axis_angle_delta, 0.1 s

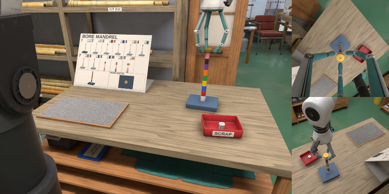R 650 -384 1010, 0 0 -100, -100 -7 1, 43, tips 0 -27 200, 25 14 200, -25 14 200. Camera -212 -249 1210, 89 12 -43, 13 -99 -2

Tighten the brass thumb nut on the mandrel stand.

position: 0.0 0.1 0.0; rotation: 0.02 -0.06 1.00 0.7; gripper: 4.3; thumb: 0.0 0.1 0.0; index: 0.0 0.0 0.0; middle: 0.0 0.0 0.0
